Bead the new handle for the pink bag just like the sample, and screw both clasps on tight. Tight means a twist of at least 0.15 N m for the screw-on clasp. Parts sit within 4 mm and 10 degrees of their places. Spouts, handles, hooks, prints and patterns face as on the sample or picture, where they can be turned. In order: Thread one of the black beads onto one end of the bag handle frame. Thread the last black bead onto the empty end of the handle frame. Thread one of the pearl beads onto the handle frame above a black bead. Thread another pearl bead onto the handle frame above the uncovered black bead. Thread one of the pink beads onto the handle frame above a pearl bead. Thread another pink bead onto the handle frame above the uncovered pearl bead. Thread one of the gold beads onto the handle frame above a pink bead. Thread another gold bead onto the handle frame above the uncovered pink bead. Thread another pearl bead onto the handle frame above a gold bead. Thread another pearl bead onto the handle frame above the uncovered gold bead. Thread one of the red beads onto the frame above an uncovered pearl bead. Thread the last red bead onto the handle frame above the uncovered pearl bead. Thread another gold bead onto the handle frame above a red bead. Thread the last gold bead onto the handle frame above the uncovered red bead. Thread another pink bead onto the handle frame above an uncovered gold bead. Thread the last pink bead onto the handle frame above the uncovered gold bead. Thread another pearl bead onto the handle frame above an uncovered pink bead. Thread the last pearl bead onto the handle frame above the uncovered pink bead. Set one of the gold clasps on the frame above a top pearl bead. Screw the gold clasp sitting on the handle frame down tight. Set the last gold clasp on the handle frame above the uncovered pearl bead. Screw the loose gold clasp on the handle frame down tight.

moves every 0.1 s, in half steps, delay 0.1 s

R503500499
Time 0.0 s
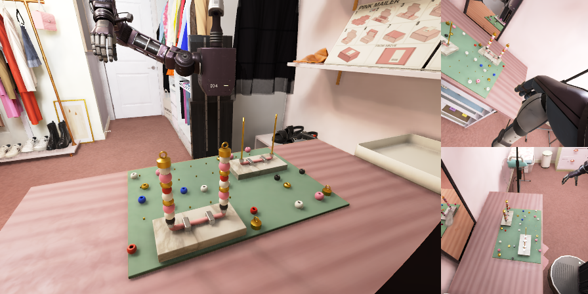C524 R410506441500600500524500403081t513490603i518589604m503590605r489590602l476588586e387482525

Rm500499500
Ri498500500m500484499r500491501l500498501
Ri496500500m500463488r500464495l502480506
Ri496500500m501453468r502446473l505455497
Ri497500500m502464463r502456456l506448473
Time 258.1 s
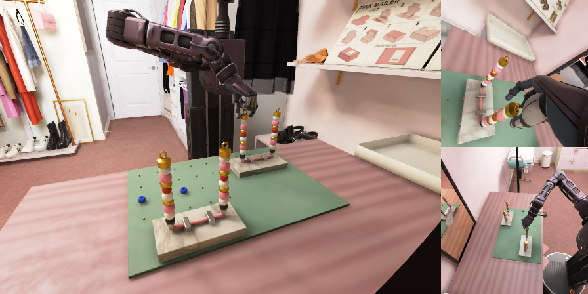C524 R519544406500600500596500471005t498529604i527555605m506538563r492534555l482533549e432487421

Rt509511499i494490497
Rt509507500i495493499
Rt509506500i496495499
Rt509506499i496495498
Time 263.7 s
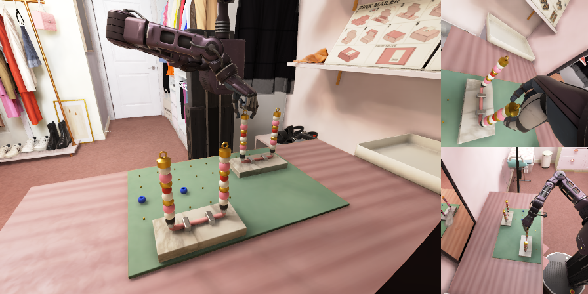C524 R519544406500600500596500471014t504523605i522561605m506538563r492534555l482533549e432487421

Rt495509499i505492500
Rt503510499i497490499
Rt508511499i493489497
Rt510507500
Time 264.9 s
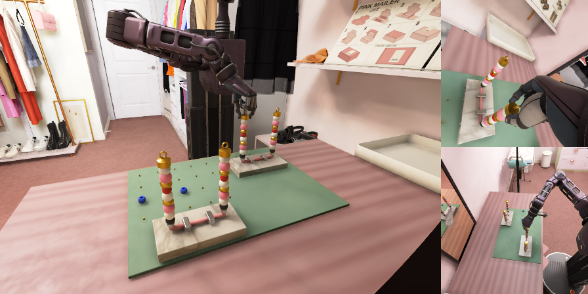C524 R519544406500600500596500471009t511526605i515557605m506538563r492534555l482533549e432487421

Rt503499500i497501500
Rt501496500i498504500
Rt500495500i499505500
R501500503t497496500i502504500
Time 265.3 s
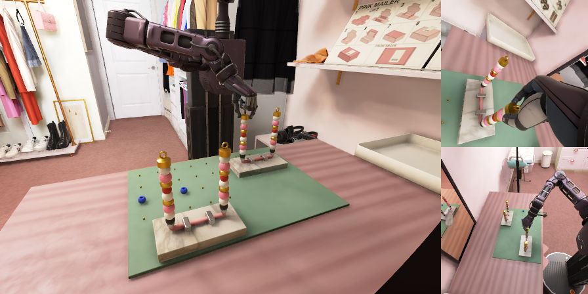C524 R519544406500600500596500471014t514523605i512561605m506538563r492534555l482533549e432487421

Rt491499500i508501500
Rt486504500i514496500
Rt485507499i514493500
Rt492508499i508492499
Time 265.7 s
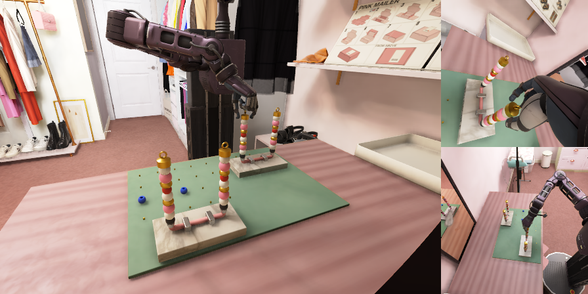C524 R519544406500600500596500471012t500524605i525559605m506538563r492534555l482533549e432487421

Rt500510499i500491499
Rt507511499i495490498
Rt509511499i494490498
Rt509506500i496495499
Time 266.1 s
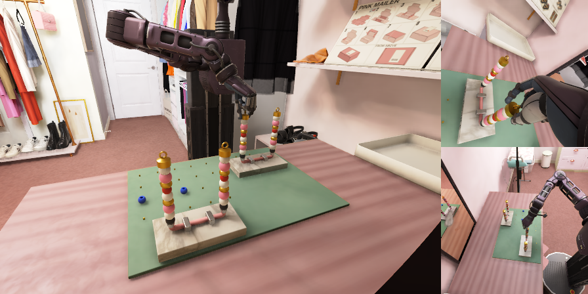C524 R519544406500600500596500471000t500532604i525551604m506538563r492534555l482533549e432487421

Rt509506500
Rt510506499i496496498
Rt510507498i495495498
Rt511507497i494495497
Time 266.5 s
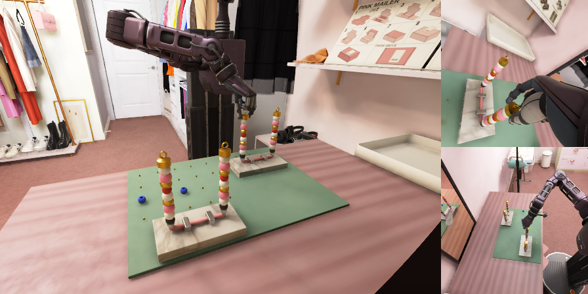C524 R519544406500600500596500471005t504529605i522554605m506538563r492534555l482533549e432487421

Rt510508497i493494498
Rt510509497i494493498
Ri495492498
Rt506511497
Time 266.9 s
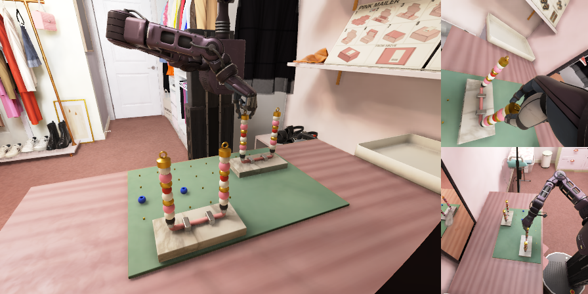C524 R519544406500600500596500471009t512526605i514557605m506538563r492534555l482533549e432487421

Rt502498500i498503500
Rt500495500i499505500
Rt499495500i501505500
Rt494497500i506503500
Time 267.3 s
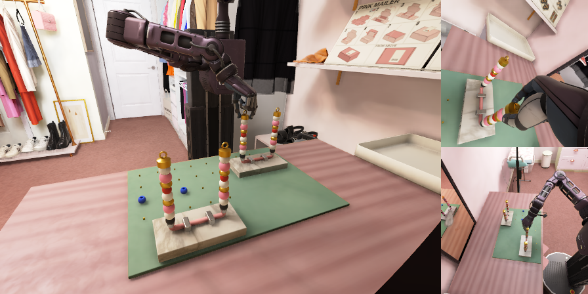C524 R519544406500600500596500471015t514523605i512562605m506538563r492534555l482533549e432487421

Rt488502500i512498500
Rt484506500i514494500
Rt488508499i510492500
Rt496509499i503492499
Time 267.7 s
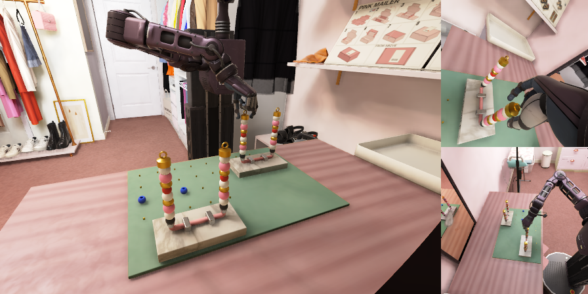C524 R519544406500600500596500471011t500525605i525559605m506538563r492534555l482533549e432487421

Rt505510499i497490498
Rt509511499i494489497
Rt510507500i495494498
hold
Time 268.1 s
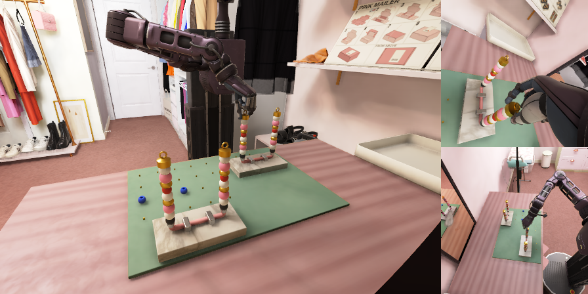C524 R519544406500600500596500471000t500531604i524551604m506538563r492534555l482533549e432487421

Rt510506499i496496498
Ri495495498
Rt510507497i494495498
Rt510508497i494494498
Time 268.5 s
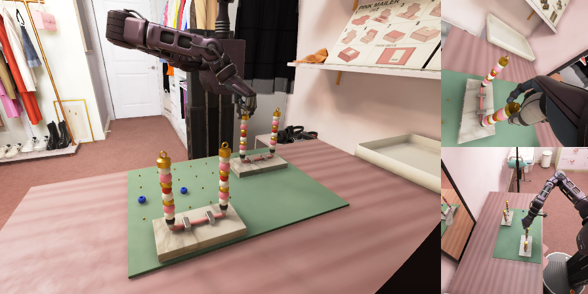C524 R519544406500600500596500471006t504528605i520554605m506538563r492534555l482533549e432487421

Rt510509497i494493498
Rt509510497i495492498
Rt508511497
Rt503499499i498502500
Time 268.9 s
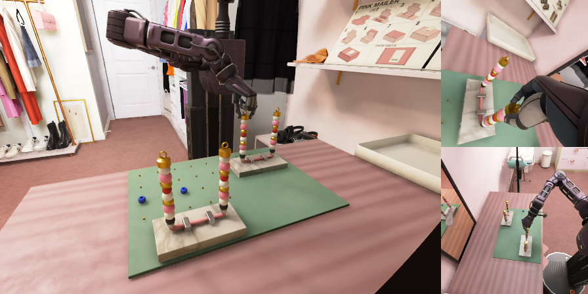C524 R519544406500600500596500471009t513526605i513558605m506538563r492534555l482533549e432487421

Rt501496500i499504500
Rt500495500i500505500
R501500503t496497500i503503500
Rt490500500i510500500
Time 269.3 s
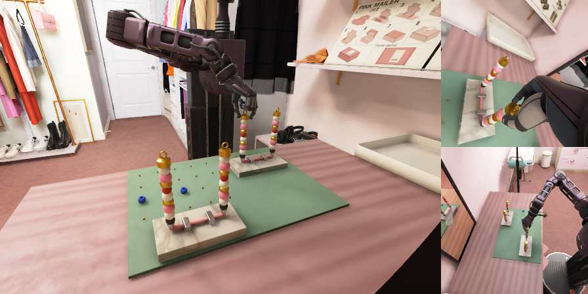C524 R519544406500600500596500471015t514522605i512562605m506538563r492534555l482533549e432487421

Rt485505500i514496500
Rt486507499i513493500
Rt493508499i506492499
Rt503510499i499491499
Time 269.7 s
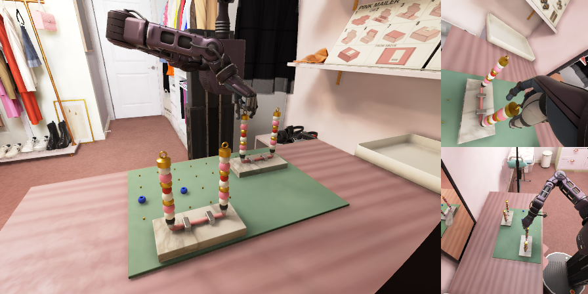C524 R519544406500600500596500471007t497528604i528556605m506538563r492534555l482533549e432487421

Rt508511500i494489498
Rt510508500
Ri496495499
Rt509506499i496495498
